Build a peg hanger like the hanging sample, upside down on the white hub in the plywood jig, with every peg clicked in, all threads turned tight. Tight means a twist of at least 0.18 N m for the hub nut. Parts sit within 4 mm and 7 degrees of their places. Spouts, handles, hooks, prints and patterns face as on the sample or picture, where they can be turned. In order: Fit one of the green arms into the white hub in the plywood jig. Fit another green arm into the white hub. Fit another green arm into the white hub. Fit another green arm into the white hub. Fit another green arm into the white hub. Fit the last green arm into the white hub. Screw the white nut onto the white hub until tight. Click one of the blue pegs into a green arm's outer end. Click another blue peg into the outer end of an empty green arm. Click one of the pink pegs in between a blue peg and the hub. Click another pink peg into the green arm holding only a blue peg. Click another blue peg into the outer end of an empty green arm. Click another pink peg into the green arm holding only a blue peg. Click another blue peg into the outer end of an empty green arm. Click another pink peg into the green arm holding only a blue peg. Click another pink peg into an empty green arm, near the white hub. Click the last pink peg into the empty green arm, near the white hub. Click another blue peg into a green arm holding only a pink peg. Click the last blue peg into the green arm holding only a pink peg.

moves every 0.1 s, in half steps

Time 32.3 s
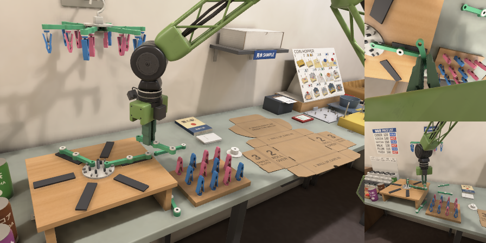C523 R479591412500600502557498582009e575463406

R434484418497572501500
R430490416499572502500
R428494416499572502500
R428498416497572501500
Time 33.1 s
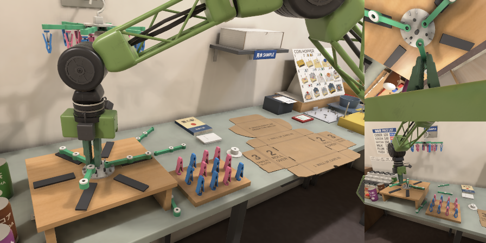C523 R451591380501600500600499502009e557483389

R492530493
R499522497
hold
hold
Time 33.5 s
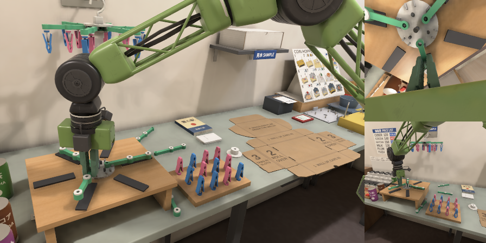C523 R450596379500600500600500498009e555485389

hold
hold
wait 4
R500504500
R500508500
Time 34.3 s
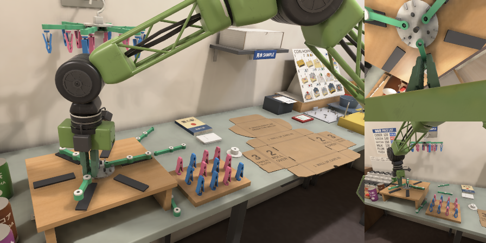C523 R450596379500600500600500499009e555485388

R500512500500502500500
R500512500
R500510500
R500510500
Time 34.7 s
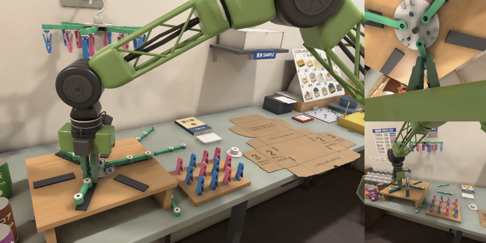C523 R450599379500600500600500498009e554486388

R500510500
R500510500
R497508501500498500500
hold
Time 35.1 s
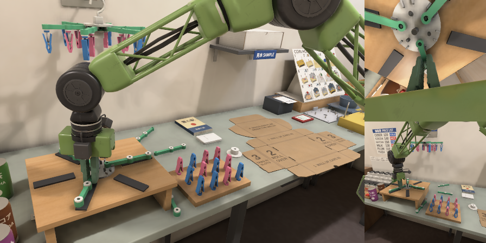C523 R450600379500600500600500498009e554487388

hold
R500500500
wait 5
R500500500500500500511
hold
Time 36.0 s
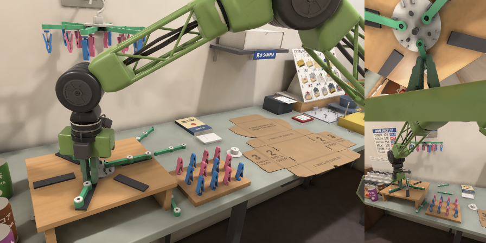C523 R450600379500600500600500499011e554487388

hold
hold
hold
hold
R500486500
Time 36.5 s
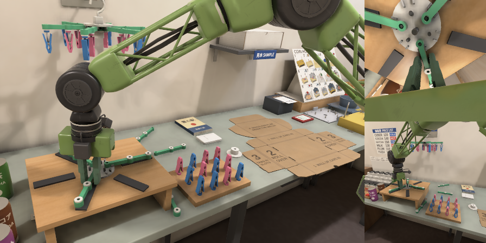C523 R450600379500600500600500499020e554487388

R502470501500498500500
R514458514500486500500
R528456533501470498500
R549464556501450498500
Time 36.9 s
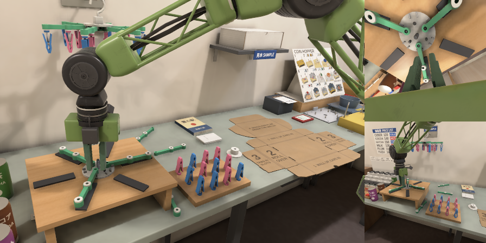C523 R454592384500600500599500514020e558482390

R564476573501434498500
R572488580501426498500
R572496578502426501500
R572500578502428501500
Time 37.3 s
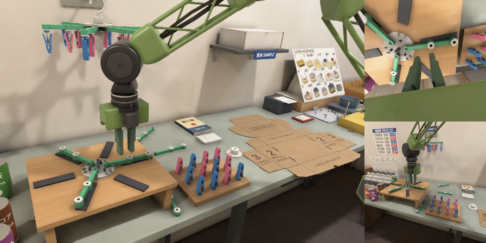C523 R469590400499600501578500563020e568470399

R573502581501428498500
R570508579501428498500
R567516580501428498500
R560524582500428496500
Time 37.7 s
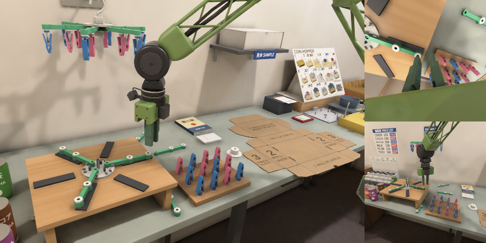C523 R484592418500600501534499594020e577461408

R552534587500430494500
R540544593500430489500
R530548602500428483500
R518554612503428477500
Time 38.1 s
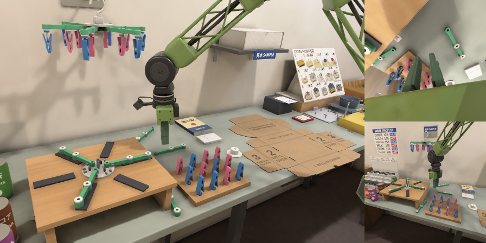C523 R493602439509600503482499598020e576464420

R507550619505430476500
R497550604507442477500
R493552577507462483500
R495546541506480491500
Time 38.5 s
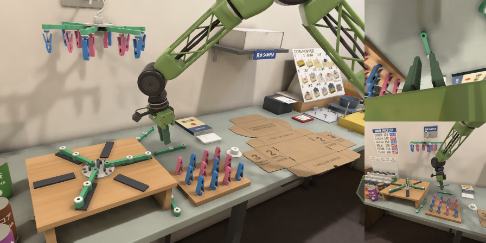C523 R492612458520597511447501585020e566475430

R498536516
R499522502503498499500
R500508500
hold
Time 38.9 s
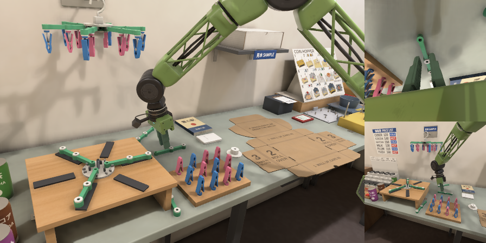C523 R492617459521597513446500584020e563479431

hold
R500502500
R500514500
R500524500
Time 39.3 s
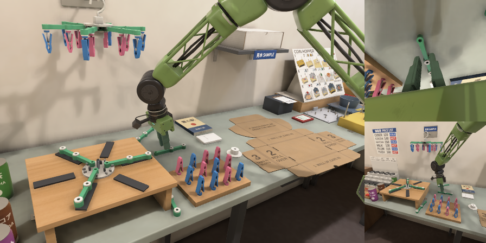C523 R492618459521597513446500584020e563479431

R500530500
R502528501
R500518500
R500506500
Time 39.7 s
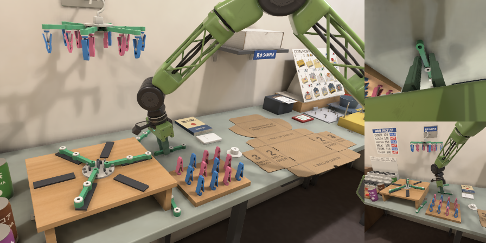C523 R492623459521597513446500584020e561482432

hold
R500500500500502500480
hold
hold
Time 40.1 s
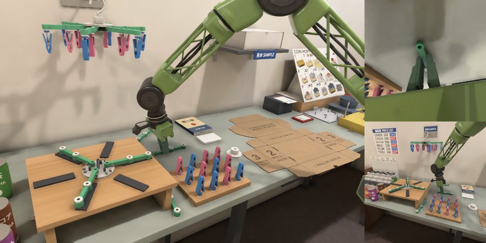C523 R492623459521597513447500585010e561482432

hold
hold
hold
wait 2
R500486500500498500500
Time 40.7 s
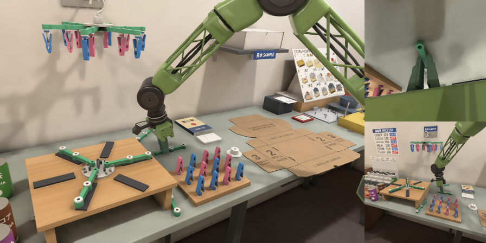C523 R492623459521597513447500585009e561482432

R499472497500494500500
R498458488502478501500
R497450475504458501500
R493444458504436501500
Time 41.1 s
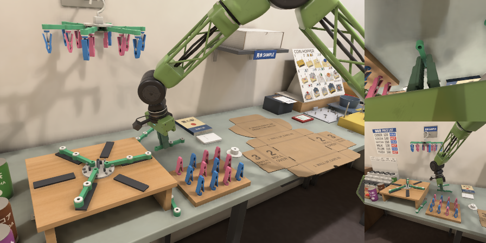C523 R492615457518597517433499574009e565476428

R488444448504422501500
R482448441506416502500
R476444435503420503500
R460440428501432503500
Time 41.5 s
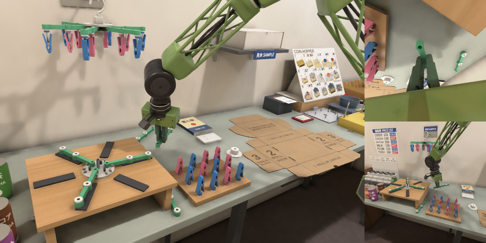C523 R488603444503596526403496524009e573466416

R442440423500448500500
R424448420501468498500
R411460420499486497500
R404472421497498497500
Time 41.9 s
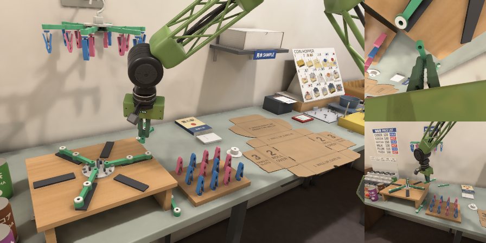C523 R473592428497596526400497498009e571467406

R404480423497504497500
R413490431496506499500
R427502441498506499500
R449516460498504499500
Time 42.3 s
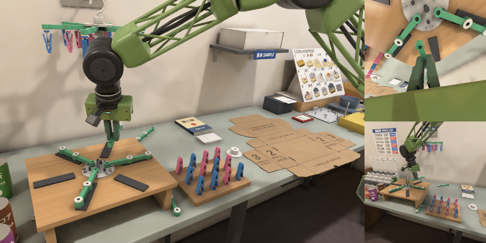C523 R454589413500597524400500501009e560479399

R470530477498504499500
R488530493
R497522497
R500514500
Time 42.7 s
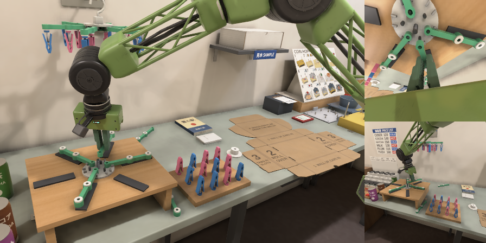C523 R450594409501597524400500502009e555485397

hold
hold
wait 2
R500502500
R500506500
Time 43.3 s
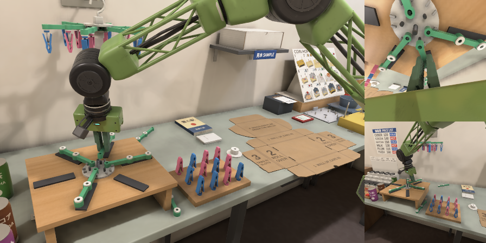C523 R450595410501597524400500503009e555485397

R500510500
R500512500
R500512500
R500512500
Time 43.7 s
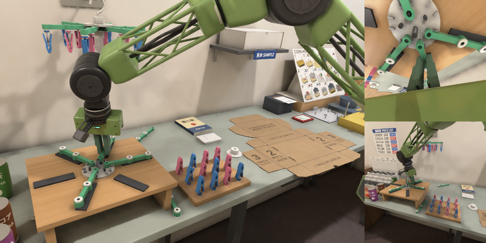C523 R450598410501597524400500503009e554486397

R500510500
R501510498500498500500
R503506499
R502504501500498500500
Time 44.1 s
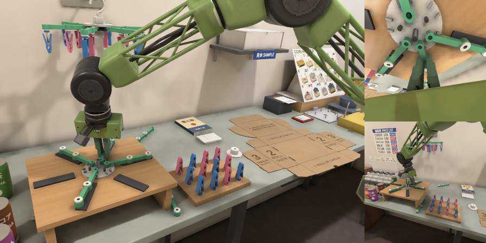C523 R451600409500597524400500502009e554486397

hold
hold
R503500499500500500511
hold
